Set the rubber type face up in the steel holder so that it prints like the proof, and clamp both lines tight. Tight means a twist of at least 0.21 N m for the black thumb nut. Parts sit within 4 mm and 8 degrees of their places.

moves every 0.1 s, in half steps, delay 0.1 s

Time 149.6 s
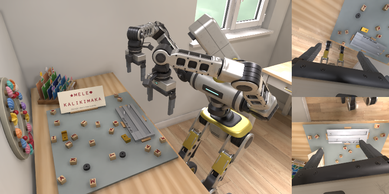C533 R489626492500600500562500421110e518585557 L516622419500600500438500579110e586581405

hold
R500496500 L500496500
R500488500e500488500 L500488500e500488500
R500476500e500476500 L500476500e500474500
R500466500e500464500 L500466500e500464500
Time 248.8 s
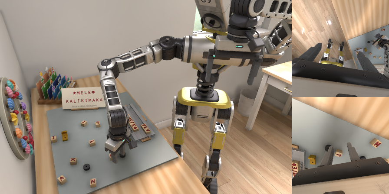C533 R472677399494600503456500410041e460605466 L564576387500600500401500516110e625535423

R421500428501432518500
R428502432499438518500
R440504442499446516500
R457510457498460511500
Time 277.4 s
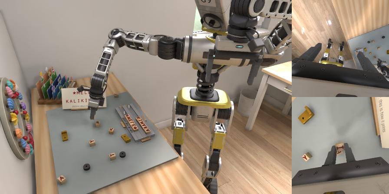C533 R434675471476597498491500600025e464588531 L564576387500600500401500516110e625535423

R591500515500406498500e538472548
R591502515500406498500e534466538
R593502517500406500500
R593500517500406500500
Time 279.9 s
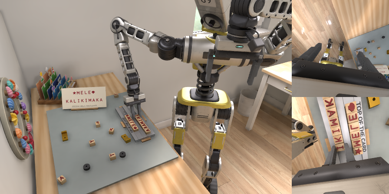C533 R490684480510597478410500456025e468574534 L564576387500600500401500516110e625535423

hold
hold
R500500500500500500513
hold
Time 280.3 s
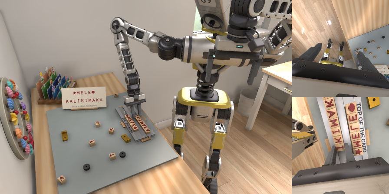C533 R490684480510597478410500456025e468574534 L564576387500600500401500516110e625535423

hold
hold
R500498500
R500488500
R500476502
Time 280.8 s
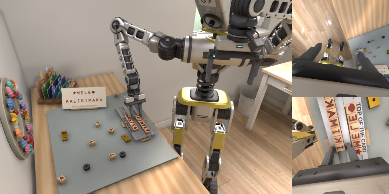C533 R490683480510597478410500456038e468574534 L564576387500600500401500516110e625535423

R494470509502500502500
R486472521505500503503e520462510
R475482541511502504500e520460508
R463492560516502507500
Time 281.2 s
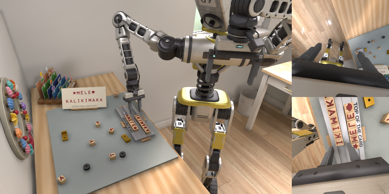C533 R488677483509598481410500457041e471567535 L564576387500600500401500516110e625535423

R452500579518502509500
R448502587520502510500
R444500592522502510500
R444500592524504510500
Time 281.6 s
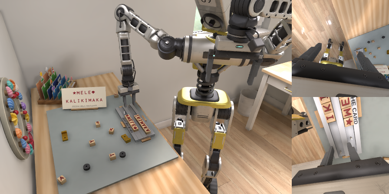C533 R477677500502600495409500458041e474558535 L564576387500600500401500516110e625535423

R446500592522504510500
R446500592522502510500
R444498592524502510500
R446498588522502510500
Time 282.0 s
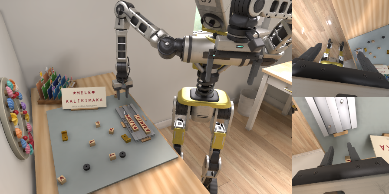C533 R465677520495599512408500460041e475553532 L564576387500600500401500516110e625535423

R452500580520502508500
R459502571518502509500
R471508550513502506500
R481516528509502502500
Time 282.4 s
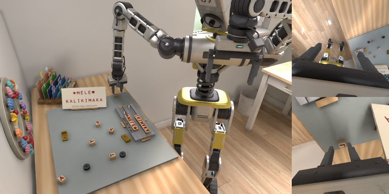C533 R456677537489596526408500462041e473553530 L564576387500600500401500516110e625535423

R490514514
R495510505502500502500
R500504502
hold
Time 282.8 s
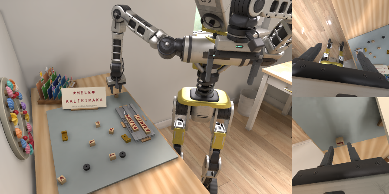C533 R454680540488595529407500462041e471556530 L564576387500600500401500516110e625535423

hold
hold
R500514498
R498526498
R498528498
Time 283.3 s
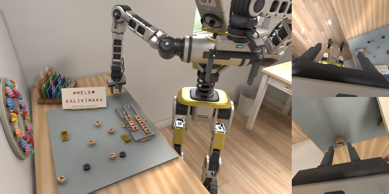C533 R454681540488595529407500462041e471558530 L564576387500600500401500516110e625535423

R498520498
R500512500
R500506500500498500460
hold
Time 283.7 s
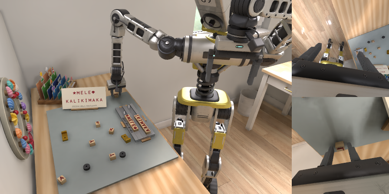C533 R453685540488595529407500462041e469562531 L564576387500600500401500516110e625535423

hold
hold
R500496500
R500480500
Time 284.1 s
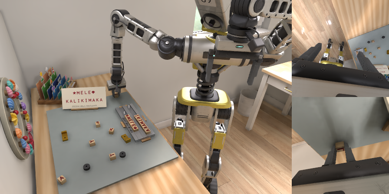C533 R453686540488595529408500461025e469562531 L564576387500600500401500516110e625535423

R502462500500502500500
R505454495498510500500
R510458488498522500500
R516472479500542500500
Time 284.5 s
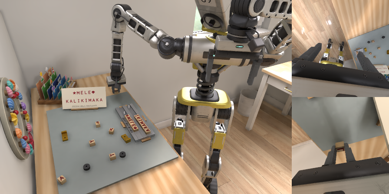C533 R454678539490595529406500466025e472556529 L564576387500600500401500516110e625535423

R525488469502560500500e501494494
R532498457500576500500
R538500452500586500500
R539500450500590500500
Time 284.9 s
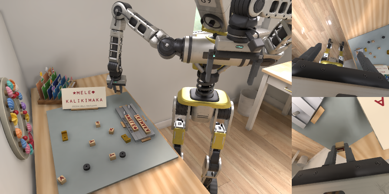C533 R460675531504595531401499514025e472553528 L564576387500600500401500516110e625535423

R539500448500590500500
R538500446498590500500e500512512
R536502444498590498500e503512516
R536502444500590498500e502508510
